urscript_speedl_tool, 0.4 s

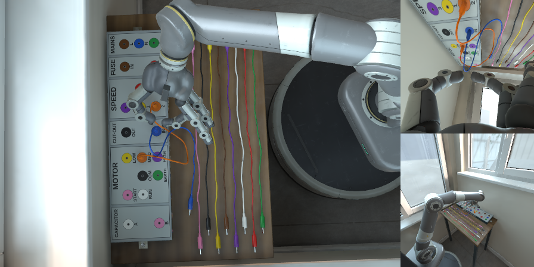R -116 1197 164, -23 73 -64, 97 13 -20, 14, tips 0 -20 158, 30 122 159, 0 17 160, -30 123 159. Base. Camera 1373, -1 99 12, 100 1 0

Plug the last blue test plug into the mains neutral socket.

speedl(in_tool([-0.185, 0.019, 0.097, 0.34, 0.22, -1.07]), a=5)
rq_move(233)
set_thumb([0.000, 0.000, 0.000])
set_index([0.000, 0.000, 0.000])
set_middle([0.000, 0.000, 0.000])
set_ring([0.000, 0.003, 0.000])
set_base([0.000, 0.000, 0.000])
